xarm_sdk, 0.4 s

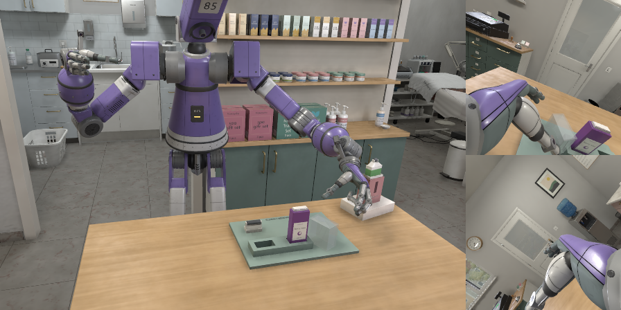R 402 -271 1334, 45 89 -4, 89 -45 3, 96, tips 15 -12 123, 21 106 124, 4 106 125, -13 107 122. L 587 406 969, 46 -68 -57, -83 -56 -1, 93, tips 15 7 124, 24 -101 126, 6 -101 125, -10 -40 66. Base. Camera 1441 -12 1438, -93 11 -35, 11 99 3
right.set_servo_cartesian([402.4, -270.5, 1333.5, 135.8, -87.1, 107.7])
right.set_gripper_position(850)
right.move_thumb(15.0, -12.0, 123.1)
right.move_index(21.1, 105.6, 124.2)
right.move_middle(4.0, 106.3, 125.3)
right.move_ring(-12.5, 106.7, 121.6)
left.set_servo_cartesian([586.9, 406.5, 968.8, -179.5, -55.1, -56.7])
left.set_gripper_position(821)
left.move_thumb(14.9, 7.1, 124.5)
left.move_index(23.9, -100.7, 125.7)
left.move_middle(6.1, -100.6, 125.0)
left.move_ring(-10.0, -40.4, 66.1)
base.move(0.0, 0.0, 0.0)

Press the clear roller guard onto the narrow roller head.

right.set_servo_cartesian([402.4, -270.5, 1333.5, 135.9, -87.1, 107.6])
left.set_servo_cartesian([605.8, 378.3, 930.1, -179.5, -55.1, -56.6])
left.set_gripper_position(823)
left.move_thumb(14.9, 7.3, 124.9)
left.move_index(23.4, -100.4, 125.9)
left.move_middle(6.0, -101.3, 125.7)
left.move_ring(-10.0, -40.4, 66.2)
base.move(0.0, 0.1, 0.0)
